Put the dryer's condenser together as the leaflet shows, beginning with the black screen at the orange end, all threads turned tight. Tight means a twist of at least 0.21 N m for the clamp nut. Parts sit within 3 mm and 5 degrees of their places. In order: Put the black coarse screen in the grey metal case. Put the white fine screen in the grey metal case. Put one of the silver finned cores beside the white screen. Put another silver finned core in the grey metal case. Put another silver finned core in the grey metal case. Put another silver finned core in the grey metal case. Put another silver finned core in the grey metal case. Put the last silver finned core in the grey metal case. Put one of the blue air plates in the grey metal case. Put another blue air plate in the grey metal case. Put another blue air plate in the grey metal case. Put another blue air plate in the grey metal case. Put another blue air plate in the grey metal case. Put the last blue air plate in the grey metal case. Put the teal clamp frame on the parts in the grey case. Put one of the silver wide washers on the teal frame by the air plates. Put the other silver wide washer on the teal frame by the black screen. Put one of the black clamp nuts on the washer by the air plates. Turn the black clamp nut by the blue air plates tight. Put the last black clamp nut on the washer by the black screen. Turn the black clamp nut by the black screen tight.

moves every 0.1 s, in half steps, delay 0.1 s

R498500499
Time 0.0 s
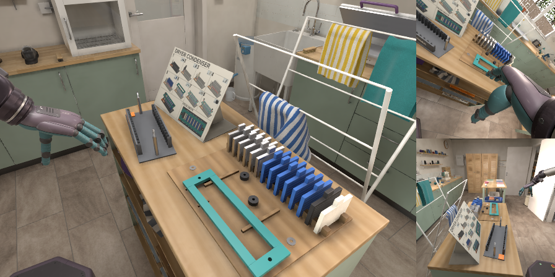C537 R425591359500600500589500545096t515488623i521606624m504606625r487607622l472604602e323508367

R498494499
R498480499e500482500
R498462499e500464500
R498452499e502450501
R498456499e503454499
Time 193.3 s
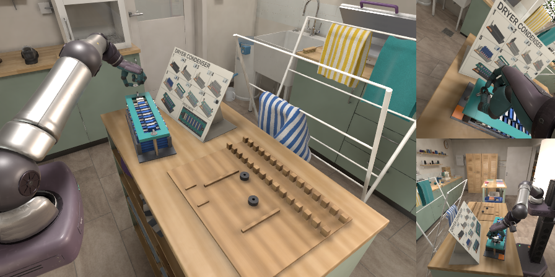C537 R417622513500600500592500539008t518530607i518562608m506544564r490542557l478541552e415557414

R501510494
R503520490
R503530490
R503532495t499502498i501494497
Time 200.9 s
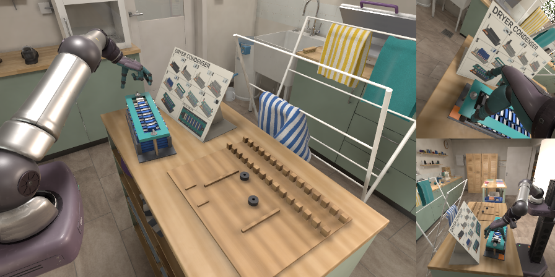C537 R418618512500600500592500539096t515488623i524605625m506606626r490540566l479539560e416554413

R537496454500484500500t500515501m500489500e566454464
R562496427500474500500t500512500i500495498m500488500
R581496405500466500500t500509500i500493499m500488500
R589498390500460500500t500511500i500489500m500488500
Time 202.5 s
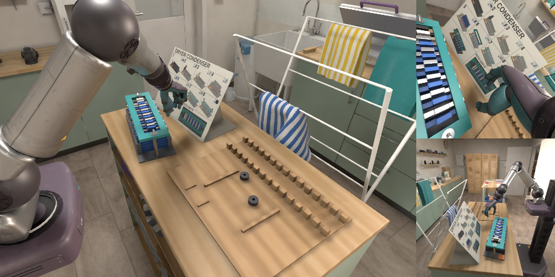C537 R467618455500600500541500591048t515515624i524578626m506578625r490540566l479539560e461524350

R597500385502456501500e585596344
R597502385502456501500e580616345
R598506383502456501500e567628352
R598510383500456500500e551632368
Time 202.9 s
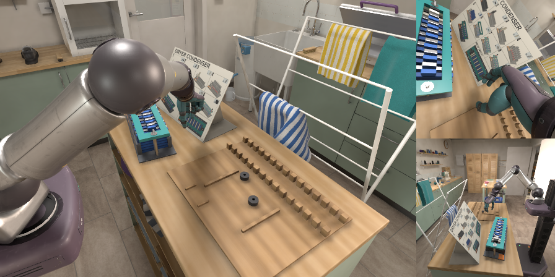C537 R482619437500600500519500598048t515515624i524578626m506578625r490540566l479539560e474536327

R595514384500456500500e534626386
R596516386500456500500e523620405
R594518385500456500500e514608423
R596518386500456500500e507596438
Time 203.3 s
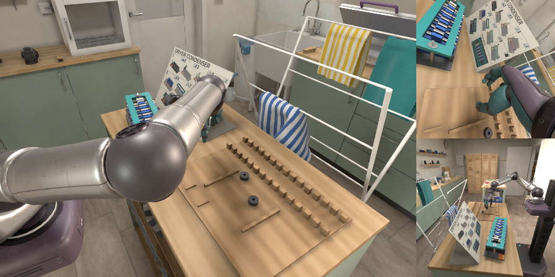C537 R498620419500600500496500600048t515515624i524578626m506578625r490540566l479539560e481556307

R594518385500458500500e507586458
R593518387500458500500e505574471
R593518387500456500500e506562485
R593518387500456500500e509550500
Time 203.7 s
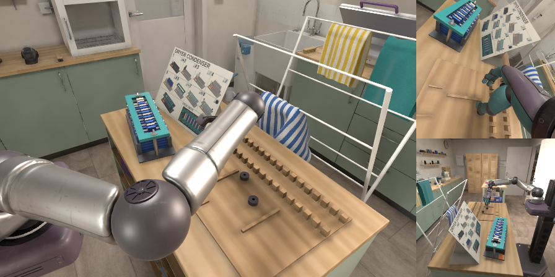C537 R513623402500600500473500596048t515515624i524578626m506578625r490540566l479539560e482570299

R594518390500458500500e511538513
R583516402498462499500e512532520
R568512419498468499500
R544508447
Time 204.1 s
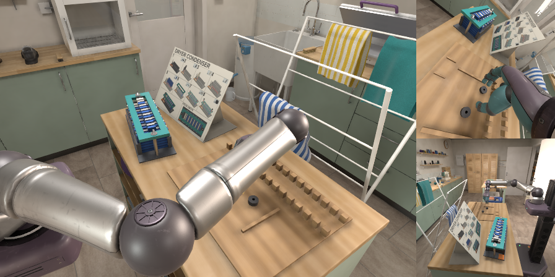C537 R528626384500600501452499588048t515515624i524578626m506578625r490540566l479539560e483577299

R523504472498488499500
R506500490
hold
hold
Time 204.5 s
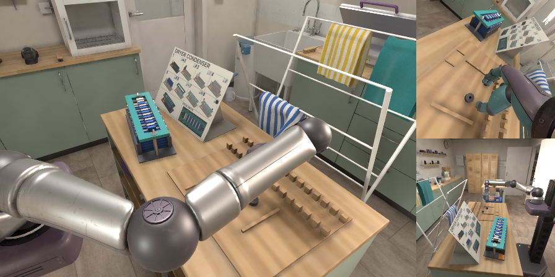C537 R534627378500600500444500583048t515515624i524578626m506578625r490540566l479539560e484579301

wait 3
R498498503
hold
R498500503
hold
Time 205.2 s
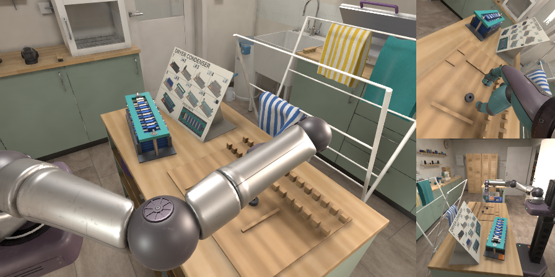C537 R534627378500600500444500583048t515515624i524578626m506578625r490540566l479539560e484579301

hold
R497502501
R497514501e501516503
R497532501e501534503
R497552501e501550503
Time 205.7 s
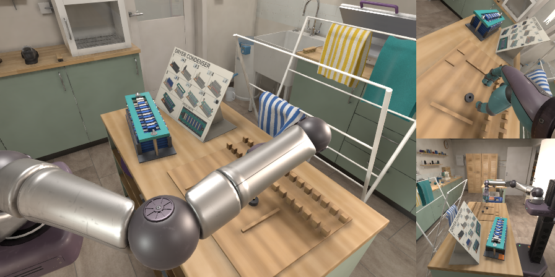C537 R534628378500600500444500583048t515515624i524578626m506578625r490540566l479539560e484579301

R497562501e499560502
R498568499e500566500
R497564498e500564500
R497550498e500558500
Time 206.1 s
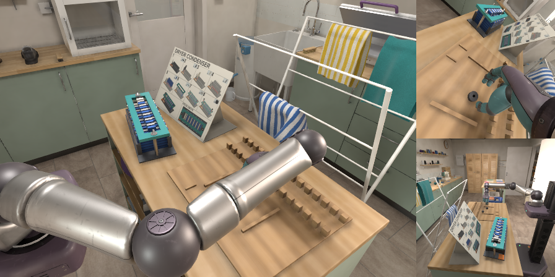C537 R534637378500600500444500583048t515515624i524578626m506578625r490540566l479539560e484588302

R497530501e499540502
R497514501
hold
hold
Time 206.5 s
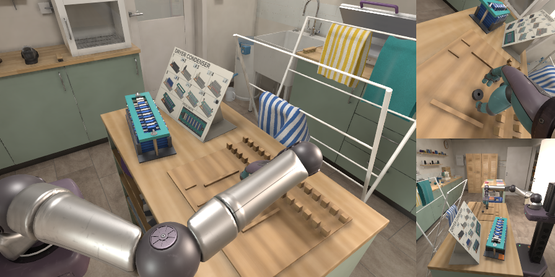C537 R534644378500600500444500583048t515515624i524578626m506578625r490540566l479539560e484595301

R498500499
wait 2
R498516499t500505500i500495500m500495500
R498532499
R498542499t500505500i500495500m500495500
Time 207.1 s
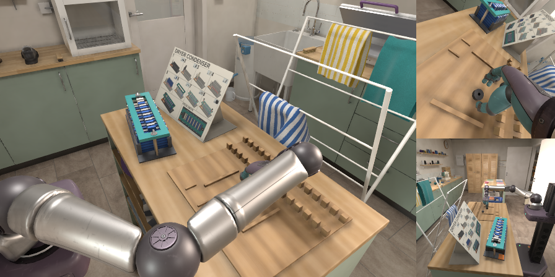C537 R534644378500600500444500583046t515516624i524577626m506577625r490540566l479539560e484595301

R498540499t500504500i500494500m500495500
R497528501t500504500i500494500m500495500
Rt500504500i500494500m500495500
Rt500504500i500494500m500495500
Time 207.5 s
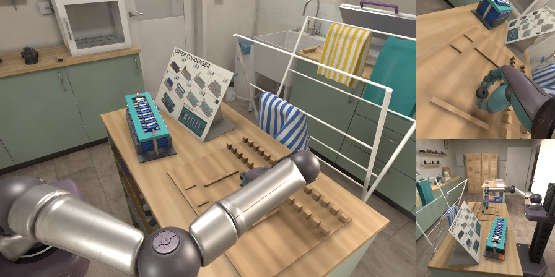C537 R534651378500600500444500583032t515522624i524569626m506570625r490540566l479539560e484598301

Rt500504500i500494500m500495500
Rt499500500i500499500m500499500
Rt500507499i499497499m500498499r500500499l500500499
Rt501514497i499494498m500495498r500500497l501500497
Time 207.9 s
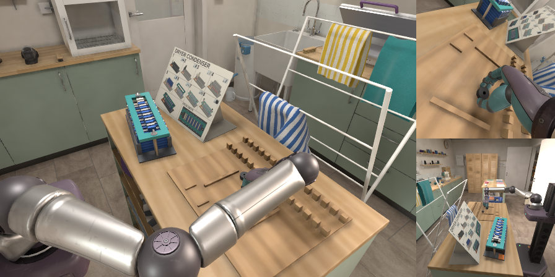C537 R534651378500600500444500583027t515524625i524565626m506566626r490540566l479539560e484598301

Rt502519495i499492497m500492497
R498494499r500500497l501501497
R494474503t502518495i499490497m499491497r500500497
R486448508500496500500l500500498
